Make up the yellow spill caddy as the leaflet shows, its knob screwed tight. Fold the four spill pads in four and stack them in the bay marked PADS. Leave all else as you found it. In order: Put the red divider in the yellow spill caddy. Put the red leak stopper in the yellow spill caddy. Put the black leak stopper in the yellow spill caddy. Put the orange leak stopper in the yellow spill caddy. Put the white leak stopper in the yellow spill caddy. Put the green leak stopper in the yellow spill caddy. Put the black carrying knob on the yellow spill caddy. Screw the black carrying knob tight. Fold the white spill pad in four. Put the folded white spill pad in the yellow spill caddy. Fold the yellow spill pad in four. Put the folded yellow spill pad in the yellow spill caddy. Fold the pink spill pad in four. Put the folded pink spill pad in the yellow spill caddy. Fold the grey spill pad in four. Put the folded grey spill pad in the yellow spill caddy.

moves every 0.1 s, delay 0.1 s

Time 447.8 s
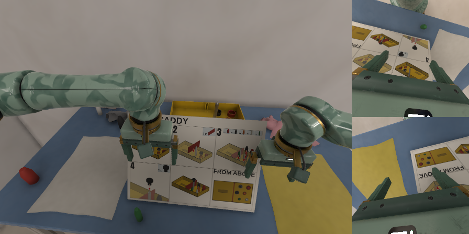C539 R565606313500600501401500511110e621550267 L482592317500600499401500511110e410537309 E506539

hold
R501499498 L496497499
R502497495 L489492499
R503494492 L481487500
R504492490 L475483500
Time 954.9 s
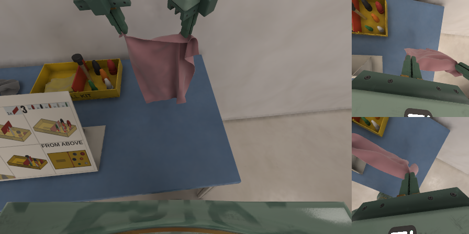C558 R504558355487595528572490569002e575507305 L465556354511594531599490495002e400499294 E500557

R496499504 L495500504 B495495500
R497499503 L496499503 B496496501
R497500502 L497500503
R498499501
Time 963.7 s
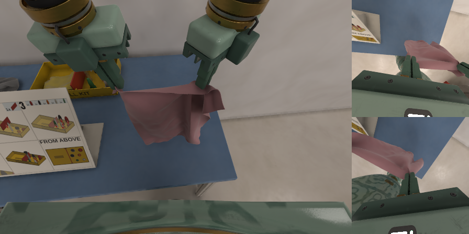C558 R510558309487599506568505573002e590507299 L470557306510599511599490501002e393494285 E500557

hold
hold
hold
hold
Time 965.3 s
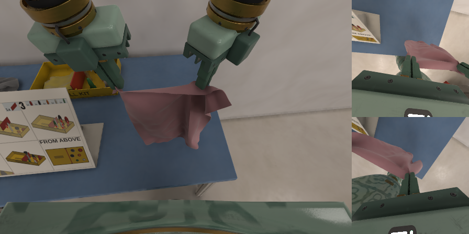C558 R510558308486599506568505573002e590507299 L470557306510599511599490501002e393494285 E500557

hold
hold
hold
hold
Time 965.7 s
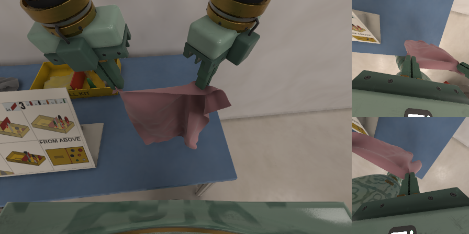C558 R510558308486599506568505573002e590507299 L470557306510599511599490501002e393494285 E500557

hold
hold
hold
hold
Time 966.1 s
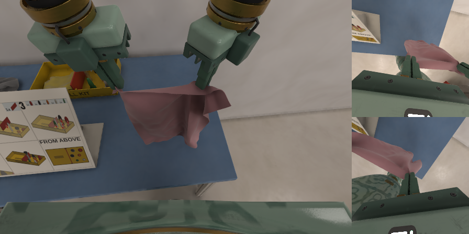C558 R510558308486599506568505573002e590507299 L470557306510599511599490501002e393494285 E500557

hold
hold
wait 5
R502506500 L502506499500499500500
R504512501500499500500 L505513499
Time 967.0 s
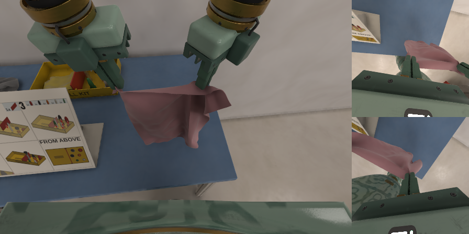C558 R510558308486599506568505573002e590507299 L470557306510599511599490501002e393494285 E500557

R505515501500498500500 L505516500500499500500
R504515501 L504515500
R502514502501499500500 L503514500500499499500
R500513504501499500500 L501513502500498499500
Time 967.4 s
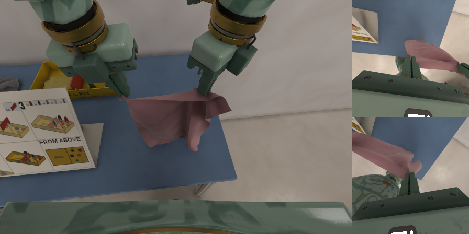C558 R512564309486599506567505574002e592511299 L471564306510599511599490503002e395496288 E500557

R499512510 L499511508501498500500
R498511516500499500500 L498511515
R498510521501499500500 L497511520
R497510523502499500500 L497510522501499500500
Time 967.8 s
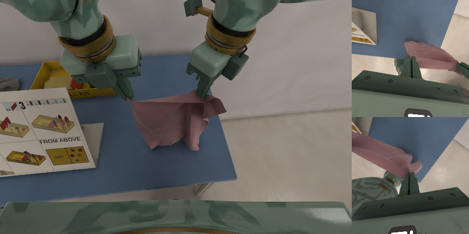C558 R512569314486599506566505575002e591514301 L471569310510599511599489505002e396500291 E500557

R497510523 L497510522502499500500e502508506
R497511521 L497512521e502508506
R497513521502500500500 L496513521502500500500
R496513521503500500500 L495513521503500500500
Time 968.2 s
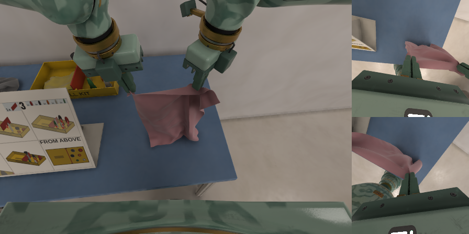C558 R511575324486599507565504576002e589517303 L470574319510599513599489506002e396504294 E500557

R495513520 L494513520
R495514519502500501500 L495514519502500501500
R495514519503500501500 L495515519502500501500
R495515519 L495515519502500500500
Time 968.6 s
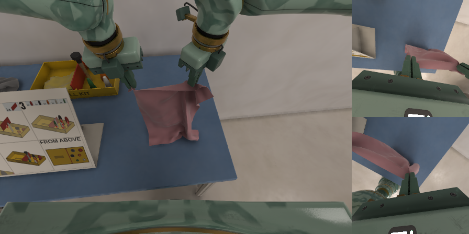C558 R509581333486598510565501576002e586520305 L468580328510598515599489505002e396510297 E500557

R495515518502500500500 L495515518502500500500
R495516518502500500500 L494516518502500500500
R495516517502500500500 L495516517502500500500
R495516516502500500500 L495516516502500500500
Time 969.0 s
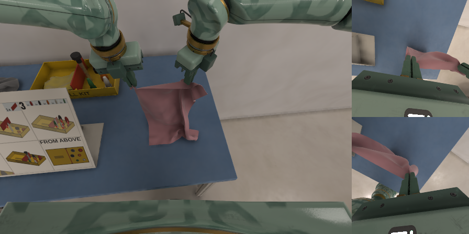C558 R507588341486598513565500576002e581525307 L466587337510598517599490505002e397516299 E500557

R495516516502500501500 L495516515502500500500
R496516515502501501500 L495516515502500500500
R496515514502500500500 L496516514502500500500
R496515513502500500500 L497515513502500500500
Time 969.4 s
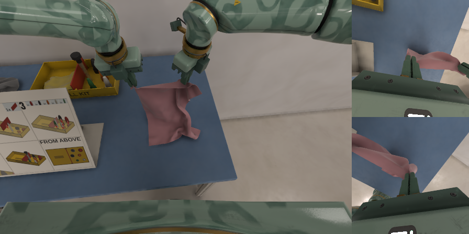C558 R505595349485598515565498576002e577530309 L464595344510598520599489504002e397522301 E500557

R497515512503500500500 L497514512502500500500
R497514511 L497514511502500500500
R497513511502500501500 L497514510502500501500
R498513510 L497513510502500501500
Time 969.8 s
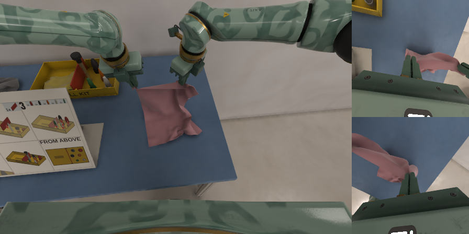C558 R503602354486597518565496576002e573534310 L463602350510597522599489504002e398527302 E500557

R498513509502500500500 L497512509502500500500e504506503
R498510507 L498510507
R499506504 L498506504
hold
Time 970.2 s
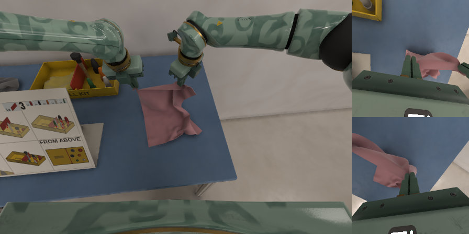C558 R502607358485597519565495576002e571538311 L462607354509597524599489504002e399529303 E500557

hold
hold
hold
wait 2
R499504504501500500500 L499505504501500500500
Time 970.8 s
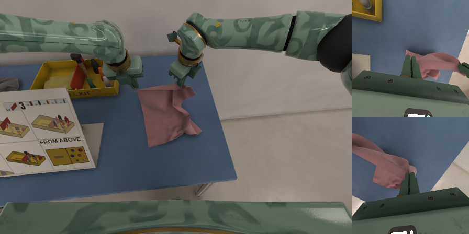C558 R502608359485597520565495575002e571538311 L462608355509597524599489504002e399530303 E500557

R497510510502500500500 L498511509502500501500
R497515513502500500500 L497515513502500501500
R497517514502500501500 L497517514502500500500
R497518514503500501500 L498518514503500500500
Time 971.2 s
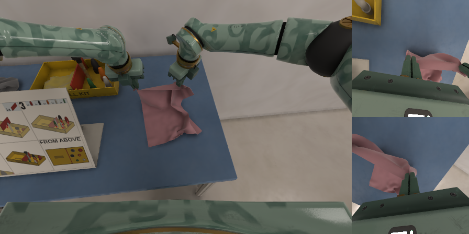C558 R501613363485597521565493575002e568541311 L461613359509596526599490503002e401533304 E500557

R498519514503500500500 L498519513
R499519513503500500500 L498519512502500500500
R499519513 L498519511503500501500
R498517510502500500500 L498517510
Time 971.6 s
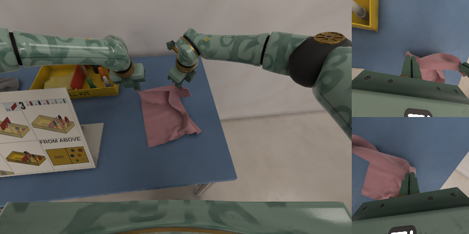C558 R501622369485596525565491575002e563547311 L460621365509595529599490503002e404539306 E500557

R499514508502501500500 L499514508502500500500
R500508504 L500508504
R500502501501500500500
hold
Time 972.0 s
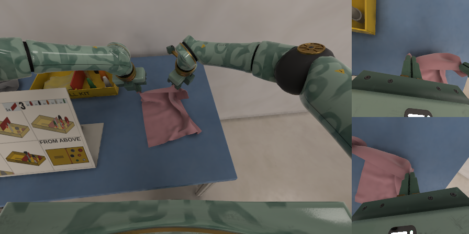C558 R500627372485595526566490575002e559552310 L460626368509595531599490503002e406544306 E500557

hold
hold
R500499500500500500526 L499499500500500500525
hold
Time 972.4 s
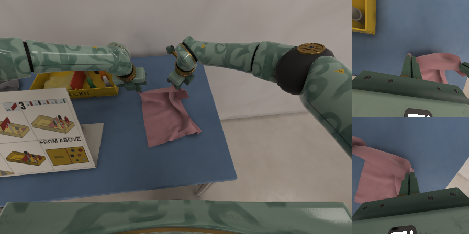C558 R500627372485595527566490575002e559552310 L460626368509595531599490503002e406544306 E500557

R500499499 L500499499
hold
hold
hold
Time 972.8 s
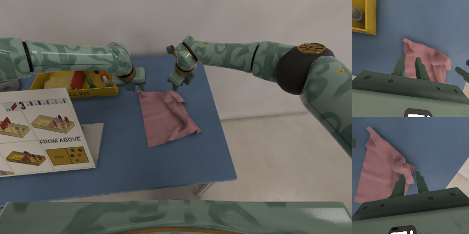C558 R500626372485595527566490575028e559552310 L460626368509595531599490503027e406544306 E500557

hold
R501496496499498500500 L501496496499501502500
R503491491497495498500 L501492492498503505500
R505486486496493497500 L502487487497505507500
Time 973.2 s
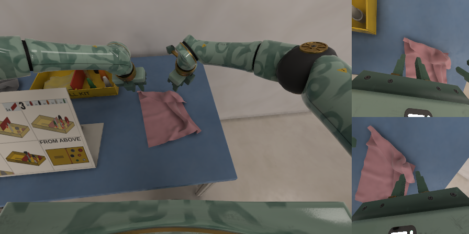C558 R500625371485596525564490576028e559551310 L460625367507595530600492502027e406543306 E500557

R506483482495491496500 L503485483495506508500
R510487478495489495500 L506487478494508507500e505484503
R515492475495487495500 L510492472493510506500
R518497473495486495500 L514498466493511504500
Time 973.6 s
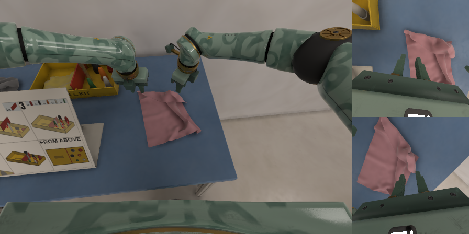C558 R504620363488598517551492585028e564545311 L462620359500597524600503491027e408537307 E500557

R520500472496486495500 L517501463493512502500
R521502472496486495500 L517504462492512501500
R521502472496486495500 L517505462492511501500
R519505473496486495500 L515509464493511501500
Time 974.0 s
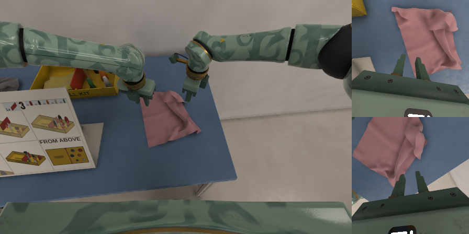C558 R512620351492599509532494595028e573541310 L468621343499599513596504473027e409536308 E500557

R516510474496486496500 L513514465494511501500
R512515475497485497500 L512519467495510500500e507509502
R509518476497485497500 L512521468496509500500
R509518478497486498500 L511521471496508500500
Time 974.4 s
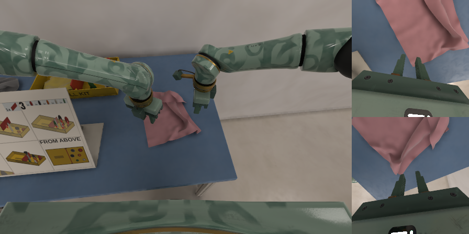C558 R518625341497600504510497599028e579541309 L473628328499600505591503458027e411539309 E500557

R508517480498488498500 L509519474497508500500
R506513484498490498500 L507515479497506499500
R504509488498493499500 L505510484498504499500
R502505493499496500500 L503505491499502500500
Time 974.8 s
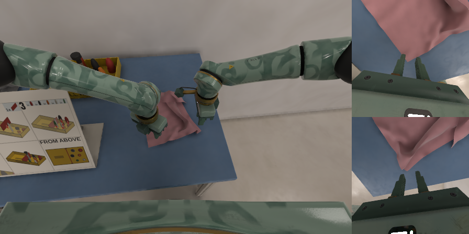C558 R521632333499600500493500600028e581543308 L477636318500600501586500449027e414545309 E500557

hold
hold
hold
hold
hold
